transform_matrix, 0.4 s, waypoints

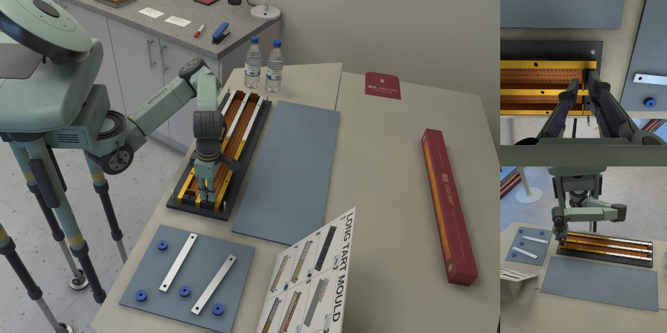R 536 -133 74, 0 0 -100, -25 -97 0, 17. Base. Camera 598 -910 933, 5 72 -69, 100 -1 5
matrix: 0.967 -0.255 -0.003 0.536 -0.255 -0.967 -0.001 -0.133 -0.002 0.002 -1.000 0.074; gripper: 0.017
base: 0.000 0.000 0.000

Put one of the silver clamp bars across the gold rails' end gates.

matrix: 0.996 0.084 0.001 0.544 0.084 -0.996 0.001 -0.199 0.001 -0.001 -1.000 0.095; gripper: 0.030
